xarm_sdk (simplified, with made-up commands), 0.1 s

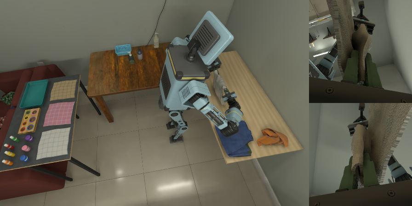R 396 -57 1007, -1 100 2, -86 1 -51, 10. L 393 133 1004, 0 -100 1, 86 0 50, 10. Base. Camera -349 -890 2207, 5 55 -83, 99 -15 -4
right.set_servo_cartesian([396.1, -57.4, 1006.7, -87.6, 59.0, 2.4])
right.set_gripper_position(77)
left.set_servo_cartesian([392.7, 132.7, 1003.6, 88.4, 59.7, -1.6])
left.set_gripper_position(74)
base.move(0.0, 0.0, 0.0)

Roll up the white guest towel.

right.set_servo_cartesian([400.3, -57.8, 1008.7, -86.6, 67.5, 3.3])
right.set_gripper_position(42)
left.set_servo_cartesian([397.7, 133.0, 1005.6, 87.9, 68.2, -2.0])
left.set_gripper_position(39)
